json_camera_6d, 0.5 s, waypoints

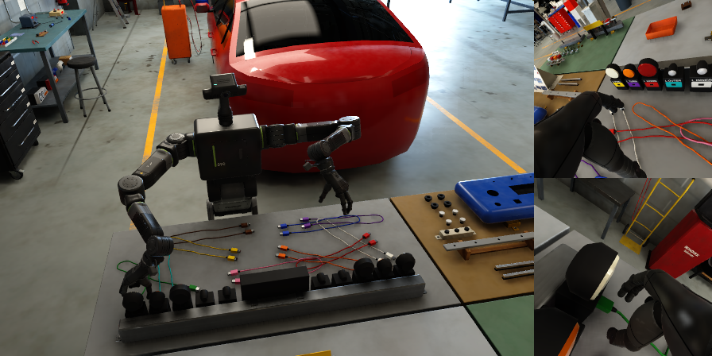R -456 424 1456, 5 90 43, -99 11 -11, 50, tips 15 14 124, 24 79 125, 6 79 125, -10 41 66, -22 39 59. L 260 108 1600, -6 89 46, -76 -34 56, 96, tips 15 12 123, 24 -105 124, 6 -106 125, -10 -40 66, -21 -39 60. Base. Camera 1191, -3 -84 -55
{"right": {"position": [-0.456, 0.424, 1.456], "rotation": [0.149, 0.423, -0.894, -0.987, 0.111, -0.112], "gripper": 0.050, "thumb": [0.015, 0.014, 0.124], "index": [0.024, 0.079, 0.125], "middle": [0.006, 0.079, 0.125], "ring": [-0.010, 0.041, 0.066], "little": [-0.022, 0.039, 0.059]}, "left": {"position": [0.260, 0.108, 1.600], "rotation": [-0.649, 0.318, -0.691, -0.758, -0.339, 0.556], "gripper": 0.096, "thumb": [0.015, 0.012, 0.123], "index": [0.024, -0.105, 0.124], "middle": [0.006, -0.106, 0.125], "ring": [-0.010, -0.040, 0.066], "little": [-0.021, -0.039, 0.060]}, "base": [0.000, 0.000, 0.000]}

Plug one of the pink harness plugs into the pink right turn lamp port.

{"right": {"position": [-0.460, 0.347, 1.462], "rotation": [-0.037, 0.434, -0.900, -0.999, 0.014, 0.048], "gripper": 0.050, "thumb": [0.015, 0.014, 0.124], "index": [0.024, 0.079, 0.125], "middle": [0.006, 0.079, 0.125], "ring": [-0.010, 0.041, 0.066], "little": [-0.021, 0.039, 0.058]}, "left": {"position": [0.260, 0.108, 1.600], "rotation": [-0.649, 0.317, -0.691, -0.758, -0.339, 0.557], "gripper": 0.096, "thumb": [0.015, 0.012, 0.123], "index": [0.024, -0.106, 0.124], "middle": [0.006, -0.106, 0.125], "ring": [-0.010, -0.040, 0.066], "little": [-0.021, -0.039, 0.059]}, "base": [0.000, 0.000, 0.000]}
